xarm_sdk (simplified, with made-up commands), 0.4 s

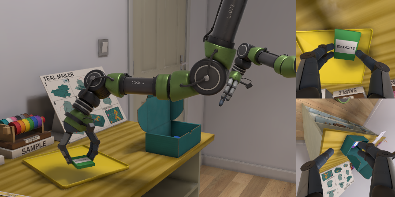R 528 -151 156, -16 66 -73, -75 40 53, 59, tips 0 -39 146, 12 38 147, -12 38 147. L 419 566 69, 1 0 -100, -2 100 0, 52, tips 0 33 145, 12 -35 147, -12 -36 147. Base. Camera -614 987 478, 82 -54 -20, -55 -84 1
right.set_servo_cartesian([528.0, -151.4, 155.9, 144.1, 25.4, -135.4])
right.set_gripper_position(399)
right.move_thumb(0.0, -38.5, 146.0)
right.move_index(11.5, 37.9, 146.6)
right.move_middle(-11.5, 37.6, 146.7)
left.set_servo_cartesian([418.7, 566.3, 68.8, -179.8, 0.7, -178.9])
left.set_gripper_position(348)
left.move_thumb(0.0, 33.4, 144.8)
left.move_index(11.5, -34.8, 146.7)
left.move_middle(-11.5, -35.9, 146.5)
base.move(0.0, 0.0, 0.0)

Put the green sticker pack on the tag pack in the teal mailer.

right.set_servo_cartesian([527.7, -152.4, 155.9, 144.0, 25.5, -135.4])
right.set_gripper_position(402)
right.move_thumb(0.0, -38.8, 146.0)
right.move_index(11.5, 38.3, 146.7)
right.move_middle(-11.5, 38.0, 146.8)
left.set_servo_cartesian([402.7, 432.9, 95.0, -178.0, 3.9, -165.1])
left.set_gripper_position(247)
left.move_thumb(0.0, 23.9, 143.1)
left.move_index(11.5, -26.2, 145.6)
left.move_middle(-11.5, -28.2, 145.6)
